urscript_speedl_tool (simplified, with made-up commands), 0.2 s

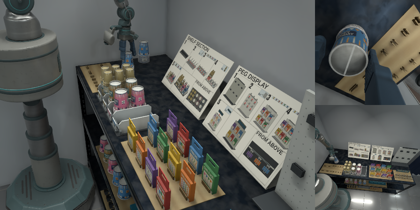R -182 637 1615, -7 99 -9, -65 -12 -75, 70. Base. Camera 746, 1 51 86, 100 -2 0

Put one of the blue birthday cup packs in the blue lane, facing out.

speedl(in_tool([0.003, -0.004, 0.003, -0.01, 0.00, -0.01]), a=5)
rq_move(97)
set_base([0.000, 0.000, 0.00])
